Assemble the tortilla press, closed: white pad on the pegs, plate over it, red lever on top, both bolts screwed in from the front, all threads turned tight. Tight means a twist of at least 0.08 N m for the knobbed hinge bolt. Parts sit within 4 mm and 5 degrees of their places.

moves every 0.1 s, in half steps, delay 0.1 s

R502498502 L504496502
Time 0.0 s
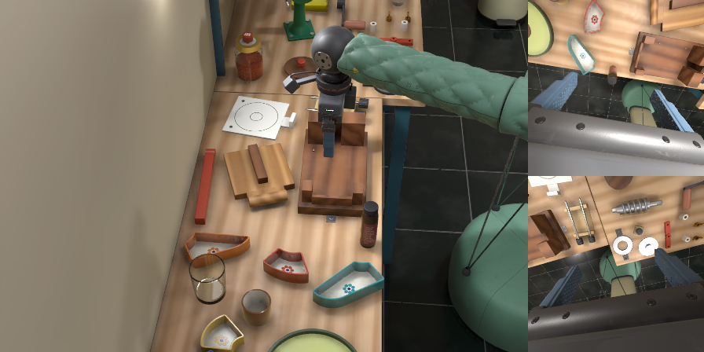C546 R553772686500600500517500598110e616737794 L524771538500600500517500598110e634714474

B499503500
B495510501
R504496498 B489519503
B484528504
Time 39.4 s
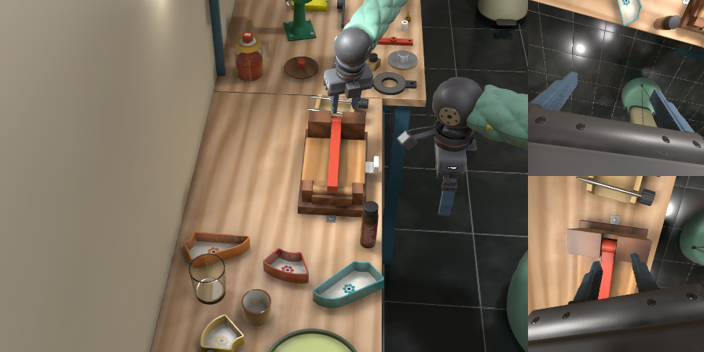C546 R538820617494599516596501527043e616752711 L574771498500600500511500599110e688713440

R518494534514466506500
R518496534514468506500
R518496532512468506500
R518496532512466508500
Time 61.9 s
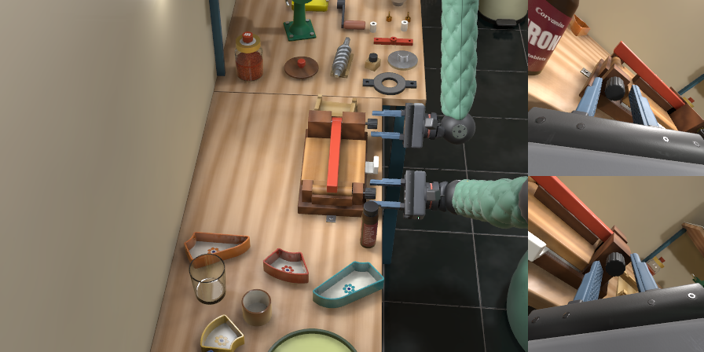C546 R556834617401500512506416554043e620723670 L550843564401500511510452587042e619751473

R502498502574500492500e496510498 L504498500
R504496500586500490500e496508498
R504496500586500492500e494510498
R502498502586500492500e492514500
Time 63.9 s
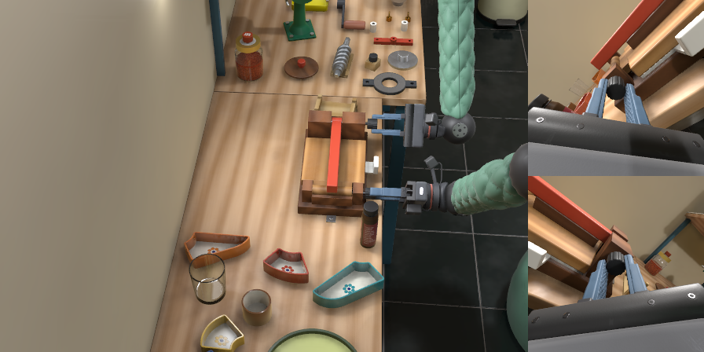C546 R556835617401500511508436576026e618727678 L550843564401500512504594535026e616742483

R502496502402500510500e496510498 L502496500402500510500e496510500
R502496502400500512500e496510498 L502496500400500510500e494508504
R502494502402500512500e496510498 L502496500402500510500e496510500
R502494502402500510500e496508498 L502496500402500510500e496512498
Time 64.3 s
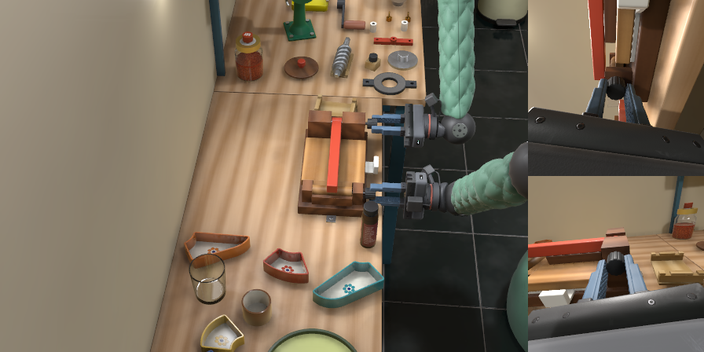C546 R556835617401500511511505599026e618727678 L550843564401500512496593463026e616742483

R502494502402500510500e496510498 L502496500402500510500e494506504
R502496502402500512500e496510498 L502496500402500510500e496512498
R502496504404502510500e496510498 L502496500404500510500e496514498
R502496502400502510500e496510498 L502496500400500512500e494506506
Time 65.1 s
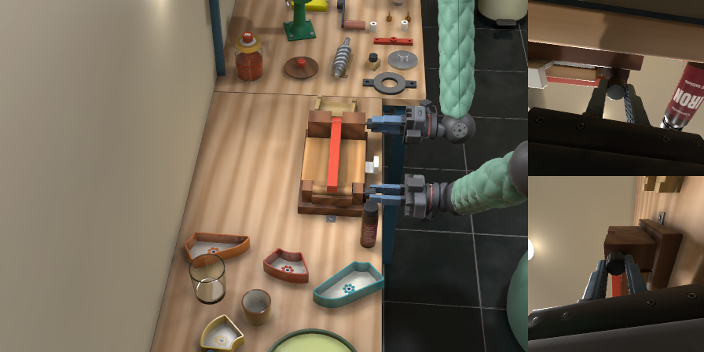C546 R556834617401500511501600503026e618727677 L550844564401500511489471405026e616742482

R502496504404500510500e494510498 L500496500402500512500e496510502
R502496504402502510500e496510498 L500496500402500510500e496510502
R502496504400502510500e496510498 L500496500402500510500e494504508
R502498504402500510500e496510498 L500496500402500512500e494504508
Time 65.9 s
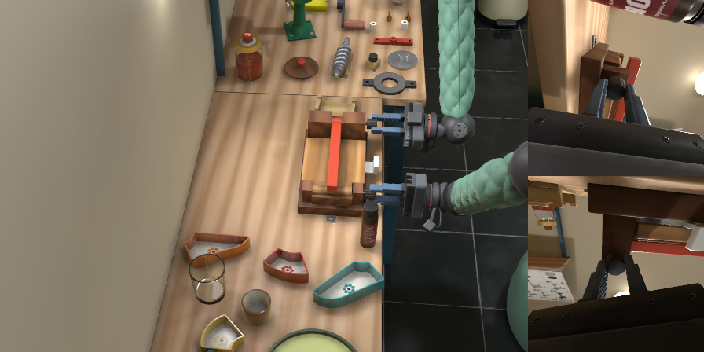C546 R556834617401500511489512401026e618727678 L550843564401500512502402521026e615739486

R500498504424500508508e496510498 L500496502424500508500e490496520
R500498502460500504500e496508498 L500496502458500504500e494508506
R500498502484500502500 L502496500482500502500
hold
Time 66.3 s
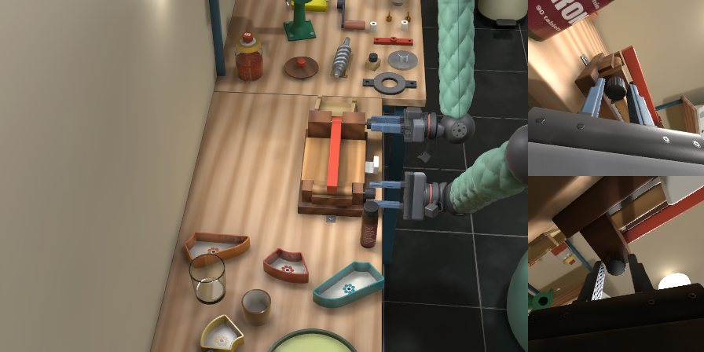C546 R556834617401500511489466407034e618727678 L550844564401500512507423563034e614738488

R504496502
hold
hold
hold
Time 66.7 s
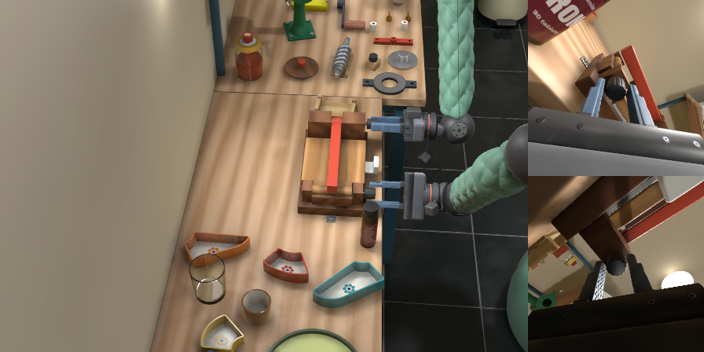C546 R556834617401500511489465407034e618727678 L550843564401500512507423564034e614737488

L502498502
hold
hold
hold
R502498502542500494500e498504494 L502498502544500496500
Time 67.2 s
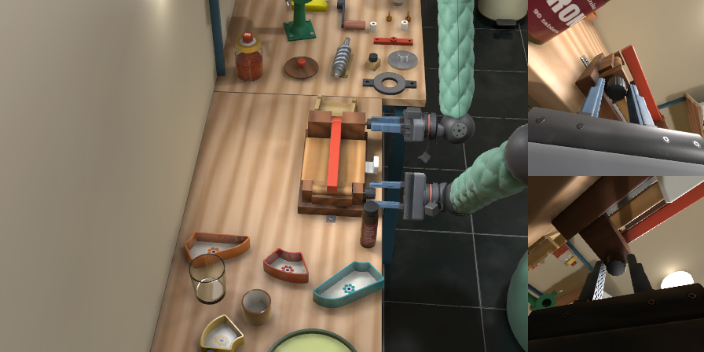C546 R556834617401500511489465407034e618727678 L550844564401500512507423563034e614738488

R502498502586500490500e504488462 L502498502586500492500
R502496498600500490500e508482448 L502498496600500490500e524582416
R504494498602500490500e502494468 L504494498602500490500e510544462
R504498504602500490500e496508492 L504496504602500490500e498516494
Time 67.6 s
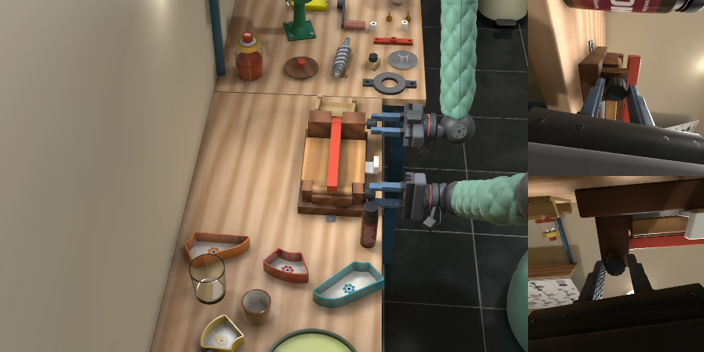C546 R556834616401500511489535407034e620723670 L550844563401500511500400498034e619751473

R502498508600500490500e494512500 L502496508602500490500e494506504
R500498506600500490500e494512500 L500498504600500490500e496506502
R502496500602500488500e494510498 L502496500602500490500e498506502
R504496498604500488500e494510498 L504496498604500490500e498506504
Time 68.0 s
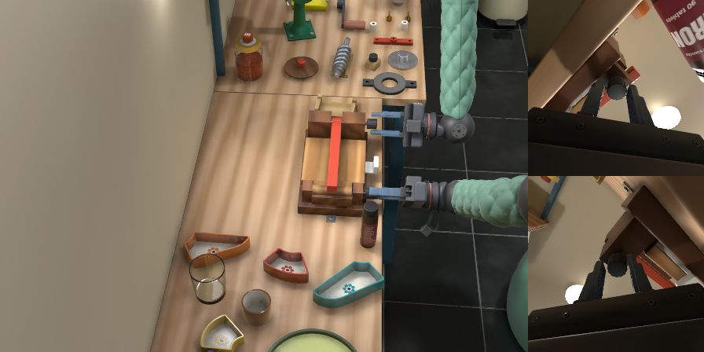C546 R556834617401500511495590457034e620723671 L550844564401500511492429430034e619751473

R504496500604500490500e494512498 L502496500604500490500e496506504
R502498502600500490500e494512500 L502496502602500490500e496506504
R500498502602500490500e494512500 L502498502602500490500e496506504
R502496502602500490500e494510500 L502498502600500490500e494504504
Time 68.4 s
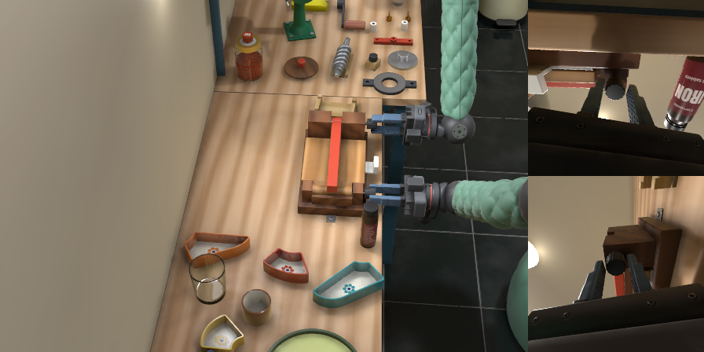C546 R556834617401500511504594533034e620723670 L550844564401500511489500401034e619751473

R502496502602500490500e494510498 L502496502602500490500e494504504
R502498502602500490500e494510498 L502496502602500490500e496504504
R504498502602500488500e494512500 L502498502602500490500e496506504
R504496500604500488500e494510500 L502496502604500490500e496506504
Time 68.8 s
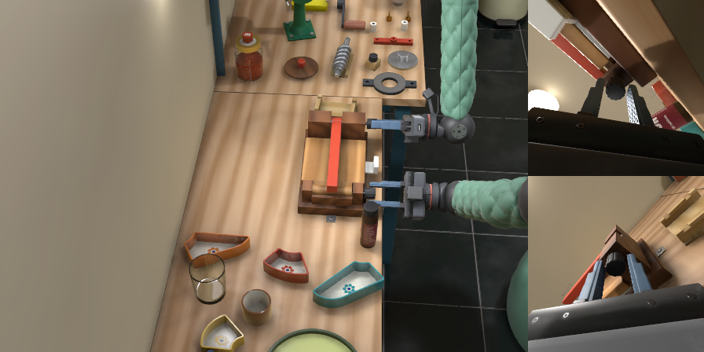C546 R556834617401500511510544589034e620723670 L550844564401500511492570429034e619751473

R502496502602500490500e494510498 L502496502602500490500e496504504
R502498502602500490500e494512498 L502496502602500490500e496504504
R502498502600500490500e494512500 L502496502600500490500e496504504
R502496502604500490500e494512500 L502496502604500488500e496504504
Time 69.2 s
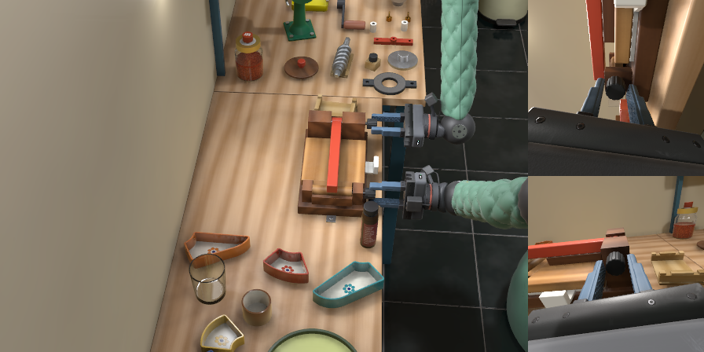C546 R556834617401500511511478597034e620723670 L550844564401500511498599488034e619751473

R502496502604500490500e494512500 L504496500604500488500e496504504
R502496500600500490500e494510498 L504496500602500490500e496506504
R502498500600502490500e494512498 L502498502600500490500e494506504
R502498502604502490500e494512498 L502498502602500490500e494506506
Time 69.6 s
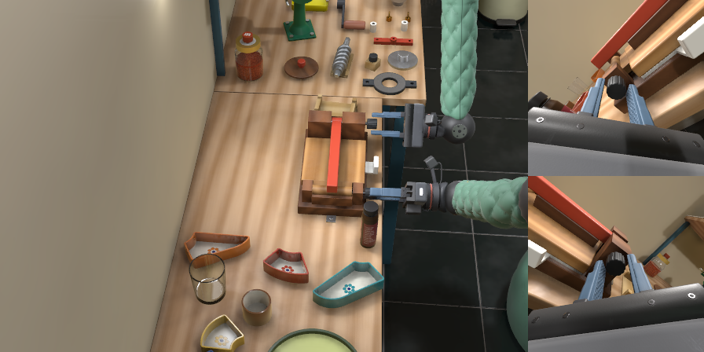C546 R556834617401500511506416554034e620723670 L550844564401500511507579561034e619751473

R504498502604500488500e496510500 L502496502604500490500e494506506
R504496502600500488500e496508500 L502496502602500490500e496504504
R502496502604500490500e494510500 L502496502604500490500e496506504
R502496502604500490500e494512498 L502496502602500490500e494506504
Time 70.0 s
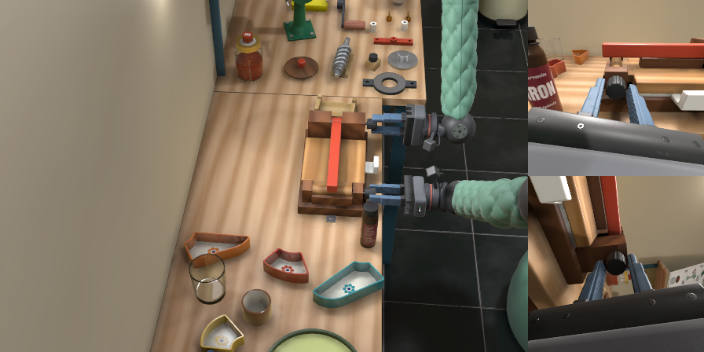C546 R556834617401500511496405470034e620723670 L550844564401500511511503599034e619751473

R502498500598500490489e494512498 L502496502596500490489e494504502
R502498500566500494500e494510498 L502496500566502494500e496504504
Re492516508
R502496502468500504500 L502496502470500504500e488492522
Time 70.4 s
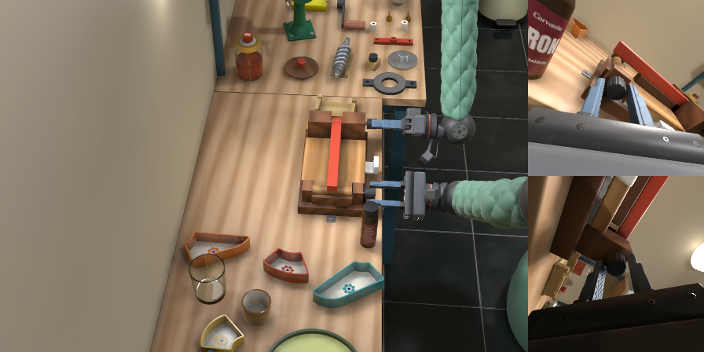C546 R556834617401500511492430429026e620723671 L550844564401500512511456589034e619751473

R502496502422500508500e484536548 L502496504422498508500e476466550
R502496504402500510500e492518514 L502496506402498510500e478462554
R502496502402500510496e496510496 L502496500402500510500e486478536
R502498502400500510500e496510498 L502496500402500510500e488490522
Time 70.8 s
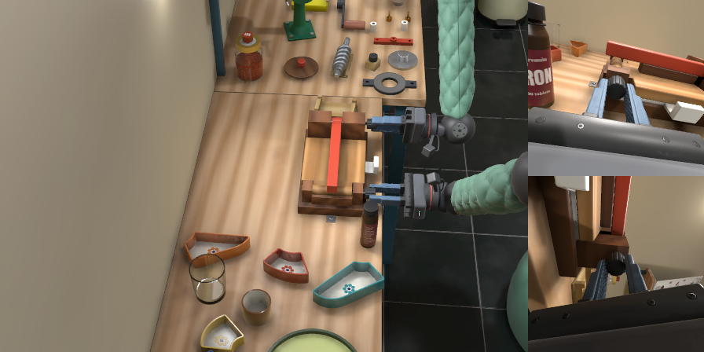C546 R556834617401500511497403477026e618727677 L550844564401500511511510599026e616745480

R502498502402500510500e494508498 L502496500402500510500e492498516
R502498502404500510500e496510498 L502496500404500510500e492502508
R502498502402500510500e496510498 L502496502402500510500e496508502
R502498502402500510500e496508498 L502496502404500510500e496508502
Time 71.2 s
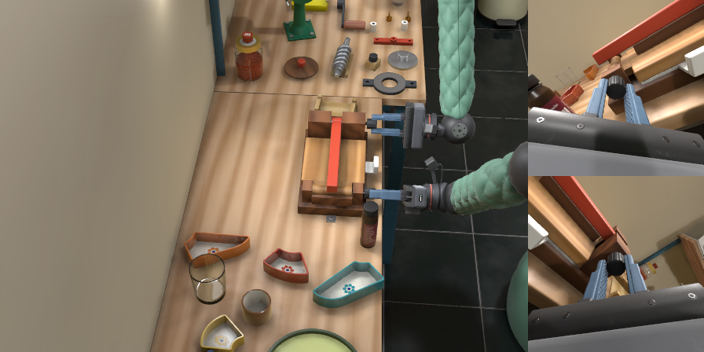C546 R556834617401500511506417555026e618727677 L550844564401500511507580559026e616742483

R502498502400500510500e496508498 L502496502402500510500e496510500
R502498502402500510500e496508498 L502496502400500510500e496510500
R502498502404500510500e496510498 L502496502402500510500e494506506
R502498502404500510500e496510498 L502496502404500510500e492502512
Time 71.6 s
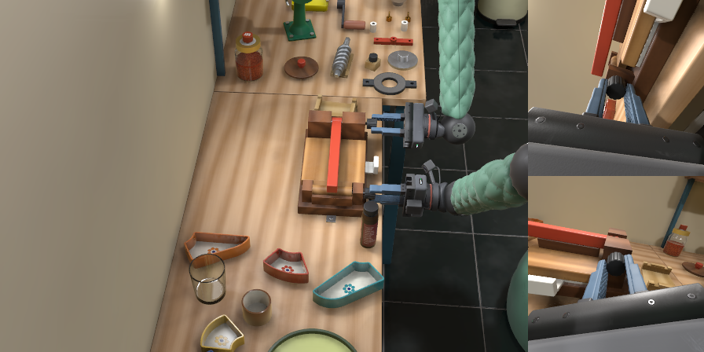C546 R556834617401500511511477597026e618727677 L550843564401500511499599490026e616742483

R502498502400500510500e494510498 L502496502402500510500e496510502
R502498502402500510500e494510498 L502496502402500510500e496512498
R502498502402500510500e496510498 L502498502402500510500e492506508
R502498502402500510500e496508498 L502498502402500510500e496512500
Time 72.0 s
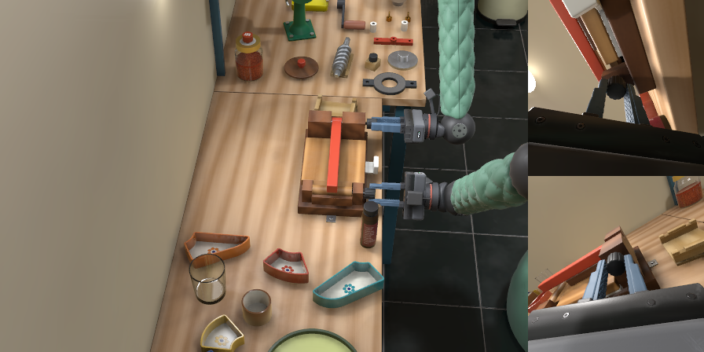C546 R556834617401500511510550586026e618727677 L550843564401500511491566425026e615742483

R502498502404500510500e496510498 L502498502404500510500e496514498
R502498500404500510500e496510498 L502498500402500510500e494506506
R502498502402500510500e496510498 L502498502400500510500e492500514
R502498502402500510500e496508498 L502498502404500510500e494510502
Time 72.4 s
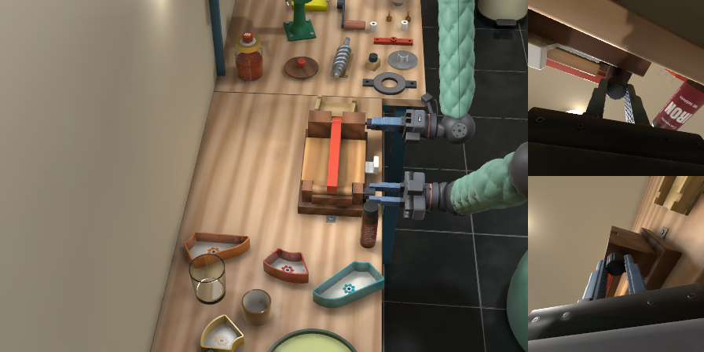C546 R556834617401500512504595532026e618727677 L550843564401500511489498401026e615741484

R502498502400500510500e496508498 L502498502402500510500e496512500
R502498500402500510500e496510498 L502498500402500510500e494506506
R502498500402500510500e496510498 L502498500402500510500e496510502
R502498502400500510500e496510498 L502498500400500510500e496510502
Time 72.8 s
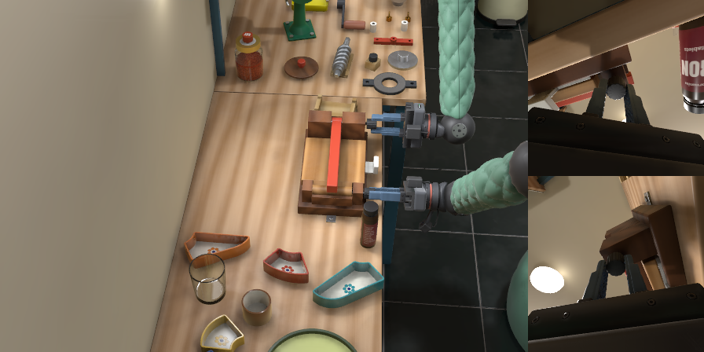C546 R556834617401500511496591459026e618727677 L550843564401500512492431428026e616742483

R502496502402500510500e496508498 L502498500400500510500e494510502
R502496502402500510500e496508498 L502498500400500512500e494510502
R502496502402500510500e496510500 L502498500402500510500e494508504
R502496502400500510500e496510500 L502496500402498510500e492502512
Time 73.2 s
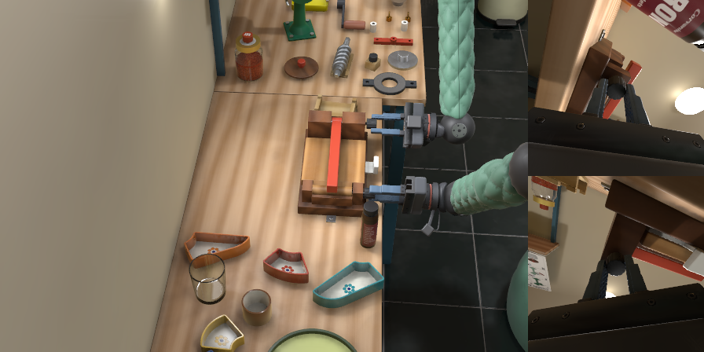C546 R556834617401500511490548413026e618727677 L550843564401500512498401485026e615742483

R502496502402500510500e496510498 L502496500402498510500e484484538
R502496502402500510510e496510498 L502496500400500510509e486482540
R502496502424500508508e496510498 L502496500424500508500e490496520
R502496502458500504500e496510498 L502496500458500504500e494508506
